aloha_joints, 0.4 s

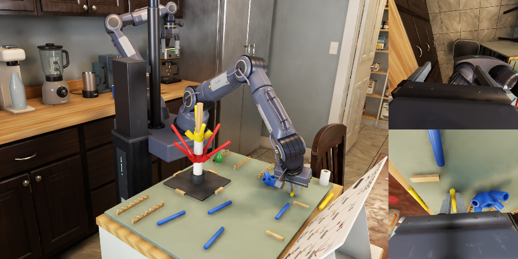R joints 98 41 -7 68 37 69 -134, 56 -706 28, 46 11 -88, -23 97 0, 11. L joints -33 -18 -7 99 -21 107 22, 249 249 408, 0 0 -100, 0 -100 0, 110. Torso joints 585. Base. Camera -842 -1180 580, 63 70 -33, 75 -66 2
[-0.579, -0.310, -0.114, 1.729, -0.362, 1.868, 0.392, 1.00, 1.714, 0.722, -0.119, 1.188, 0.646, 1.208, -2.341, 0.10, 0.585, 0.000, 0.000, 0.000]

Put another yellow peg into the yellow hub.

[-0.579, -0.310, -0.114, 1.729, -0.362, 1.868, 0.392, 1.00, 1.715, 0.713, -0.120, 1.188, 0.644, 1.217, -2.338, 0.00, 0.585, 0.000, 0.000, 0.000]
